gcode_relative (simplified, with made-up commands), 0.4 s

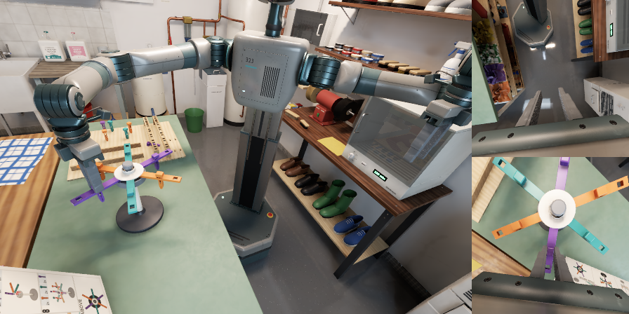R 755 -280 1115, 0 0 -100, 25 97 0, 17. L 362 553 1272, -1 0 -100, -70 71 1, 44. Base. Camera 1033 218 1595, -76 -24 -60, -37 92 10

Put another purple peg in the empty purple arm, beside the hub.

T1 G91 G1 X-0.5 Y-0.4 Z-0.4 A0.0 B0.0 C0.0 S32.0
